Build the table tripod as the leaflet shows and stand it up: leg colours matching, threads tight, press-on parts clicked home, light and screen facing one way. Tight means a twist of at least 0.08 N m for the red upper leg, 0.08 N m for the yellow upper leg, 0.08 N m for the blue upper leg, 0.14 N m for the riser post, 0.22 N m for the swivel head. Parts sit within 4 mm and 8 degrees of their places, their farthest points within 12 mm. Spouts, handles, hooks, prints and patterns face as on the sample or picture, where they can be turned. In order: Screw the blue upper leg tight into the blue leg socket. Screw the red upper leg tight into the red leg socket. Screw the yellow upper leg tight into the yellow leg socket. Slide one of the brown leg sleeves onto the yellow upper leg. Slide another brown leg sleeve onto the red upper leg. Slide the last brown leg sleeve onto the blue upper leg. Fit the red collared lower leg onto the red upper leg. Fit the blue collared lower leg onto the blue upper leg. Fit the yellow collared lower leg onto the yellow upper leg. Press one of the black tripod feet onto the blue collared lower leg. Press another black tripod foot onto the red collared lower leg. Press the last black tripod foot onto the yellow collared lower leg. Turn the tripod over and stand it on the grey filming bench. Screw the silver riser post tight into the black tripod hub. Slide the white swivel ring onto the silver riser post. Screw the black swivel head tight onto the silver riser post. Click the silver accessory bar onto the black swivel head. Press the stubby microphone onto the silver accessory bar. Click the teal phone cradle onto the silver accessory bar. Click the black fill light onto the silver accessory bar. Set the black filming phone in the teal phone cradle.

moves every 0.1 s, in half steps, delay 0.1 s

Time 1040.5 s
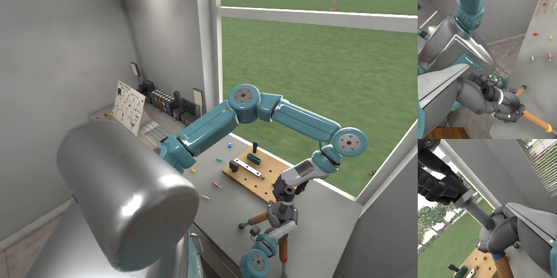C541 R553658341508508599600503491035t516521624i524575624m506568624e514660225 L553630334501600500598499521039t515480625i523426625m506427625e523578377

Lt500495500i501500500m500499500
Lt500499500i500501500m500501500
Lt501487497i499508499m500508498
Lt502475492i498515496m500515495
Lt503465486i498520494m499519493
hold
Li498519494m499519493
hold
L500500500
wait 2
L500502500500502500500
L500504500500508500500
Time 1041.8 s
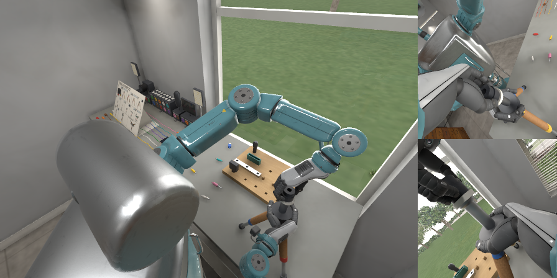C541 R553658341508508599600503491035t516521624i524575624m506568624e514660225 L553631334500600500598500521029t515474624i525430625m506429625e523578377

L500506500501512501500
L501508501501514501500e504496487
L501510501500512500500
hold
hold
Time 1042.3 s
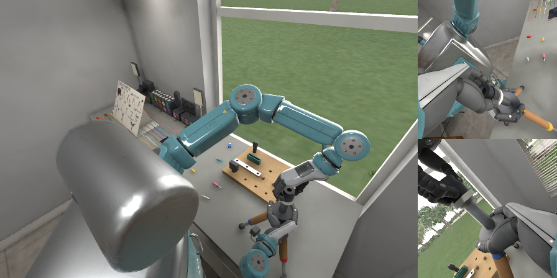C541 R553658341508508599600503491035t516521624i524575624m506568624e514660225 L553631334500600500599500512029t517474624i525430625m505430625e524577375

L501510501500512500500
L501510501500522500500
L501510501503532500500
L501508501503542500500
L503508503500546500500t497466486i497519494m501516494e510500479
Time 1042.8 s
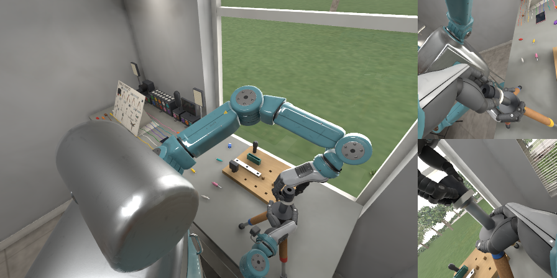C541 R553658341508508599600503491035t516521624i524575624m506568624e514660225 L553631333501600500600499501029t519474624i524430625m505431625e525577373

L501508504500546500500e506496483
L503508506501538501500t492467487i498521494m501514495
L504508504501530501500
L504508504t488467487
hold
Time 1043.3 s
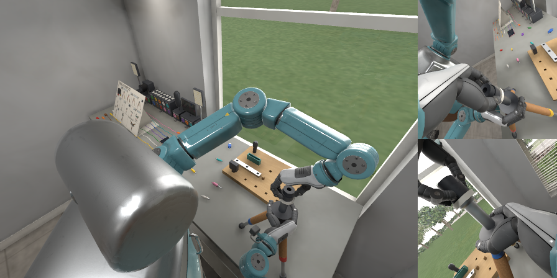C541 R553658341509508599600503491035t516521624i524575624m506568624e514660226 L553631333500600500594500465027t525473624i523429625m504433624e527577370

L503508506500506500500t487468487
hold
Lt485468487m502514495
L504506504t493475492i498516496m501511497
L503502503t498492498i499504499m501505498
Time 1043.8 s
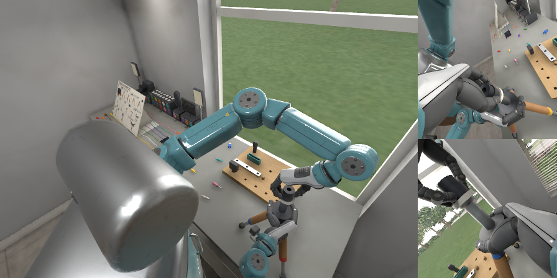C541 R553658341509508599600503491035t516521624i524575624m506568624e514660226 L553631333501600500593499463026t522473624i524430625m504432625e527577370

L503500503500502500500t503501500i500498500m500501499
L501498504500496500500t502501500i500497500m500500499
L501496504500488500500t502502500i500498500m500499499
L501494504500470500500t501502499i500497500m500499499
L500496503500452500500t499507500i500495500m500496500e494498514
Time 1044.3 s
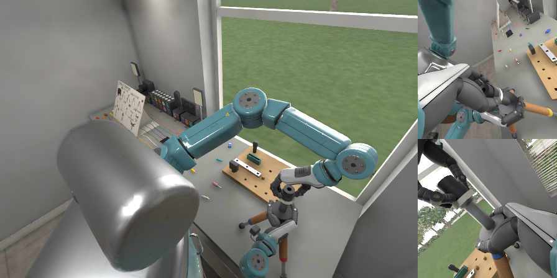C541 R553658341509508599600503491035t516521624i524575624m506568624e514660225 L553631334500600500594500466032t524475624i524427625m504430625e526577370

L501498501500442500500t495509500i500494500m501493500
L501500501500442500500t493507501i500497500m502492500
L500500500500452500500t493504501m502496500
L500500500499466501500i500501500m502500500e488494517
L500500500499482501500t497500500
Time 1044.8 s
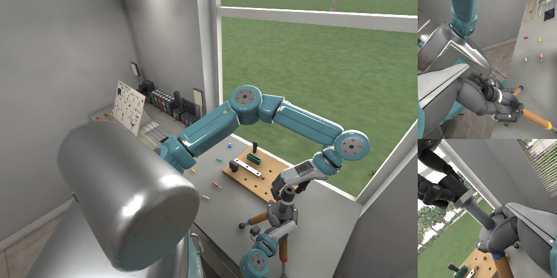C541 R553658341509508599600503491035t516521624i524575624m506568624e514660225 L553631334500600501599500513048t518484624i524421625m505421625e524578376

hold
hold
hold
Lt500497500i500503500m500502500
Lt500495500i500505500m500504500
L499500499501500499500i500505500m500504500
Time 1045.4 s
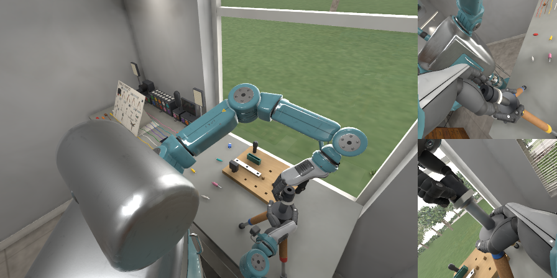C541 R553658341509508599600503491035t516521624i524575624m506568624e514660225 L553631334500600500598500521044t516483624i524424625m506423625e523577377

Lt500496500i500505500m500504500
Lt500496500i500505500m500504500
L501500499t500496500i500505500m500501500
Lt499496500i499500500m500499500
Lt499499500
L501504499500504500500t500488497i499508498m500507498
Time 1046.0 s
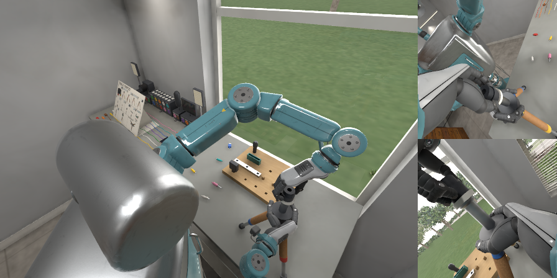C541 R553658341508508599600503491035t516521624i524575624m506568624e514660225 L553631334500600501598500521034t516477625i524429626m506427625e523577377

L501506499500508500500t502476492i499516496m499514496
L501506499500512500500t503466487i498521494m499518494
L501508499500514500500
L501506499500510500500i497520494m500517494
L501506499
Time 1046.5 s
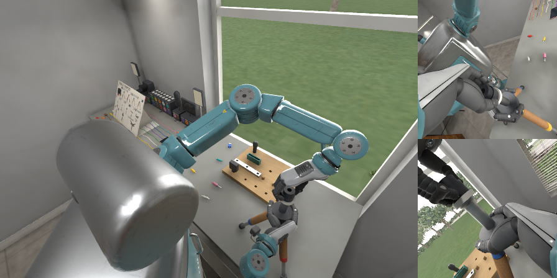C541 R553658341508508599600503491035t516521624i524575624m506568624e514660225 L553631334500600500599500513028t517473624i525431625m506429624e524577376

hold
hold
L501506499500510500500
L501506499500520500500
L501506499500532500500
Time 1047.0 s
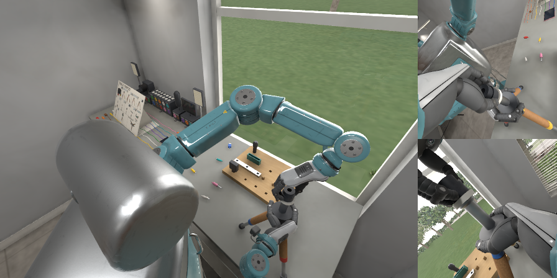C541 R553658341508508599600503491035t516521624i524575624m506568624e514660225 L553631334500600500600500507028t518473624i525431625m506429624e524577375

L501504501500542500500
L501504501500546500500t496468487m500515495e509496477
L501504501501546501500
L501502501501538499500
L501502501501528499500t491470488
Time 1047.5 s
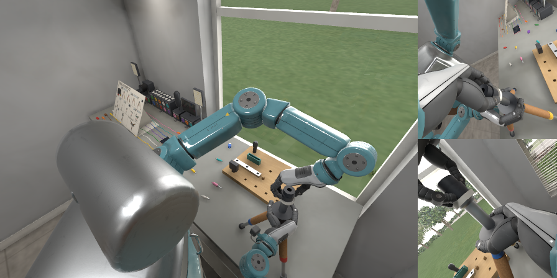C541 R553658341508508599600503491035t516521624i524575624m506568624e514660225 L553632334500600500597500475025t524472623i524432625m505431624e526577371

L501502501500518500500
Lt487470488
hold
Lt487469487
Lt494477492i498515496m501509497
L503500503t496492498i500505499m501503499
L503498503t500501500i500499500m500499500
L503494503500496497500t499501500i500499500m500499500
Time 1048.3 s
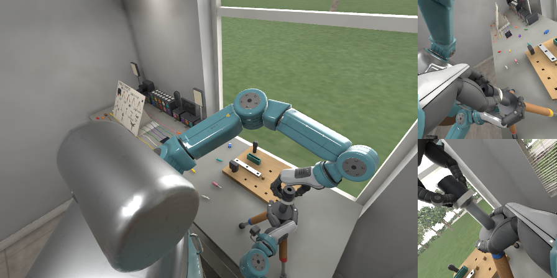C541 R553658341509508599600503491035t516521624i524575624m506568624e514660225 L553632334499600500593501463026t525472624i524431625m505432624e527578369

L503492503499488499500t499502500i500499500m500499500
L501494501499470499500t499502500i500498500m500499500e493492510
L500496500500452500500t498507500i500495500m500496499
L500496500500442500500t495510501i500491500m501492500
L500500500500442500500t493508501i500494500m502491500
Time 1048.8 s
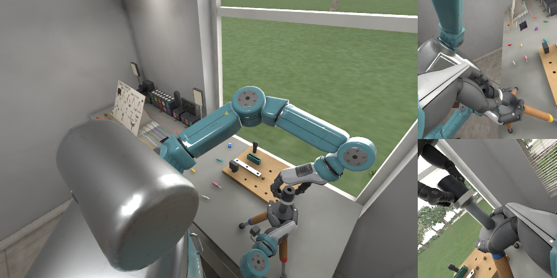C541 R553658341509508599600503491035t516521624i524575624m506568624e514660225 L553631334500600500599500489037t524478624i524426626m505426625e526577372

L500500500500452500500t494504501i500498500m502496501e487498524
L499500501500466500500t496501500m501501500
L499500501500482500500t497500500m500503500
hold
hold
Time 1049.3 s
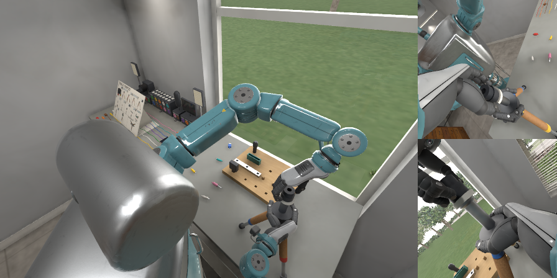C541 R553658341509508599600503491035t516521624i524575624m506568624e514660225 L553631334501600500598499522047t516484625i524422626m506421625e523577377

L500500500500500500500t499497500i500503500m500502500
Lt500495500i500506500m500505500
Lt500495500
Lt500495500i500506500m500505500
Lt500495500i500506500m501500500
Lt500495500i500501500m500499500
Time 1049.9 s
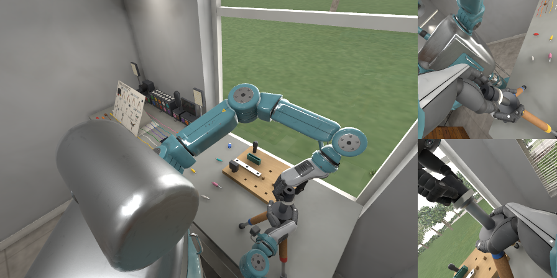C541 R553658341509508599600503491035t516521624i524575624m506568624e514660225 L553631334500600500598499522036t515478625i524428626m506427625e523577377

L501500499t500495500m500499500
Lt500492498i499507498m500504499
L500504500500504500500t502475492i498517496m499513496
L500506500500508500500t504460482i497525492m499521492
L500506500500514500500t505458480i497526491m499521492
L501508499500514500500
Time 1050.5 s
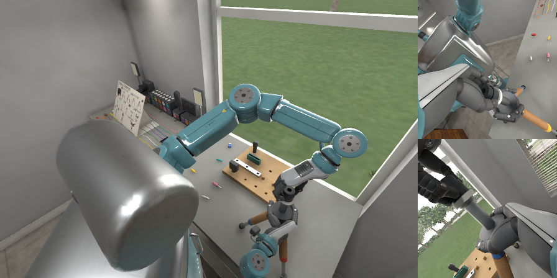C541 R553658341509508599600503491035t516521624i524575624m506568624e514660225 L553631334501600500598499518029t516473624i525430625m506428624e523577377

L500508500501510501500t504457478i495525491m500521492
L500506500
hold
hold
L500506500500510500500
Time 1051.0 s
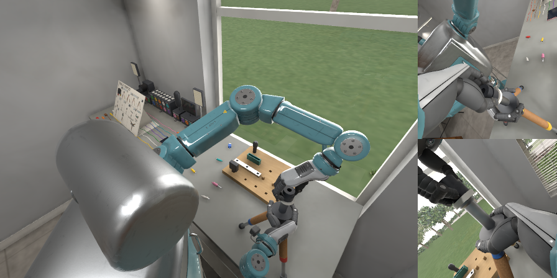C541 R553658341509508599600503491035t516521624i524575624m506568624e514660225 L553631334500600501599500512028t517472624i524430625m505428624e524578376

L500506500500520500500
L500506497500532500500e509498480
L500506500500542500500t501458479i497526491
L500506500501546501500
L501506501501544501500t496458479
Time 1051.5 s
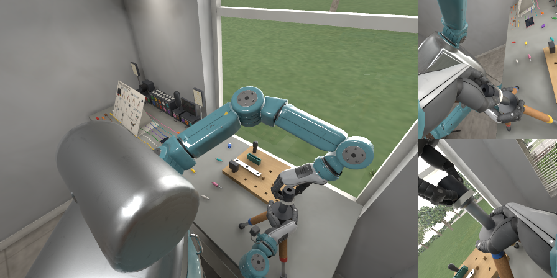C541 R553658341509508599600503491035t516521624i524575624m506568624e514660225 L553631333501600500600499491027t522472624i523430625m505430624e525577373

L501506501500538503500t493459479m501518493e504496485
L501504504499530501500
L501502501500518500500t490460479i499527490
hold
L501502501t487461479
